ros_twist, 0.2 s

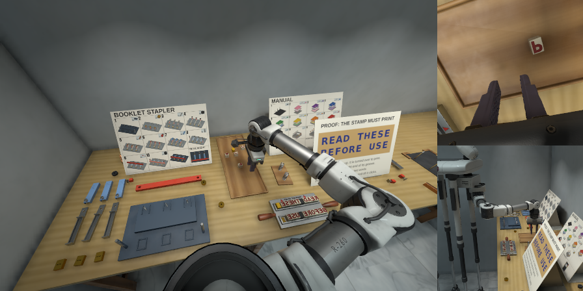R 711 -104 863, -1 0 -100, 98 21 -1, 28. Base. Camera 252 7 1419, 72 6 -69, 8 -100 0

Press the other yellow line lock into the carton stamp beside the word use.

twist: {linear: {x: 0.227, y: 0.135, z: -0.002}, angular: {x: 0.00, y: 0.00, z: -0.08}}
gripper: {position: 0.028}
cmd_vel: {linear: {x: 0.000, y: 0.000}, angular: {z: 0.00}}
